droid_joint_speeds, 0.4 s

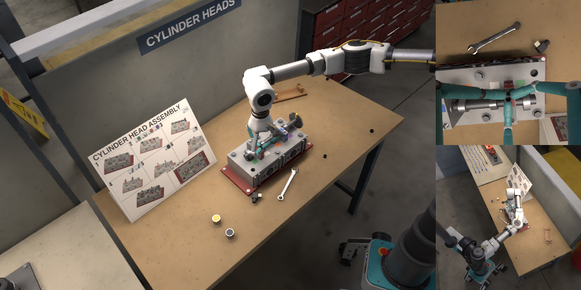R joints 78 13 -78 53 -105 90 -167, 655 -8 958, 0 0 -100, 90 44 0, 8, tips 0 -10 166, 9 5 166, -9 5 166. Torso joints 440. Base. Camera 398 783 1952, 32 -58 -75, -92 -38 -10

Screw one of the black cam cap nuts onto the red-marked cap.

[0.04, 0.01, 0.01, 0.02, 0.02, 0.04, 0.01, 1.00, 0.000, 0.000, 0.000, 0.000, 0.000, 0.000, 0.000, 0.000, 0.000, 0.000, 0.000, 0.000, 0.000]
